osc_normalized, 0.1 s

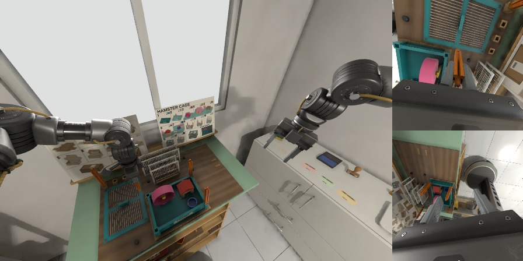R 461 -325 1248, 0 31 -95, -70 -68 -22, 70. L 507 265 1051, 4 10 -99, 91 41 8, 18. Base. Camera 136 -5 1627, 78 -4 -63, -5 -100 0

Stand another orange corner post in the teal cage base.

[0.000, 0.000, 0.000, 0.000, 0.000, 0.000, -0.27, -0.024, -0.048, -0.002, 0.015, -0.002, 0.000, 1.00, 0.000, 0.000, 0.000]
